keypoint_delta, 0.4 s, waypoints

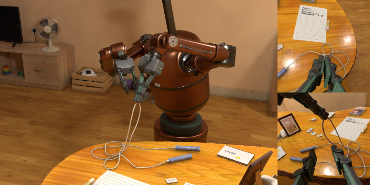R -29 657 1597, 28 47 -84, -95 0 -31, 40. L 1 633 1435, -36 82 -44, -77 0 63, 2. Camera 1663, 0 39 92, 100 0 0

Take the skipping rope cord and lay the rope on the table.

R513502449499500498499500499 L491447523498498498490498502
